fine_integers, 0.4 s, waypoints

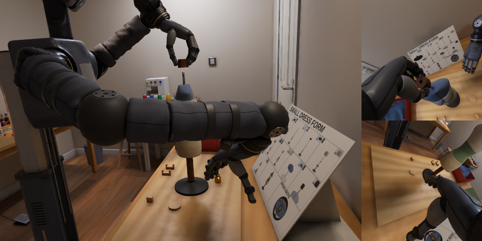R 517 -333 943, 0 1 -100, -53 85 0, 96, tips 15 -26 115, 21 120 115, 4 121 117, -12 121 113, -28 114 95. L 442 -75 1257, -1 -11 -99, -100 9 0, 28, tips 15 -25 124, 21 -67 126, 4 -68 125, -13 -62 122, -28 -63 109. Base. Camera 394 -878 1270, 3 97 -25, 100 -5 -8
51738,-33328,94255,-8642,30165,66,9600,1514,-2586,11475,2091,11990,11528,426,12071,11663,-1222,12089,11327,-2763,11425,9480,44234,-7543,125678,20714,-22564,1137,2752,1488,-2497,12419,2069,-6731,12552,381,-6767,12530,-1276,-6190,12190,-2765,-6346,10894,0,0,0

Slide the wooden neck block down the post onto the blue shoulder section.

51748,-33362,94233,-8640,30166,71,9600,1481,-2613,11535,2097,11974,11537,432,12062,11668,-1217,12104,11320,-2835,11699,9203,44077,-7647,124754,20714,-22568,1135,1263,1617,-3248,12319,2037,-6217,12442,400,-6463,12435,-1279,-6274,12195,-2760,-6342,10896,-9,2,-1
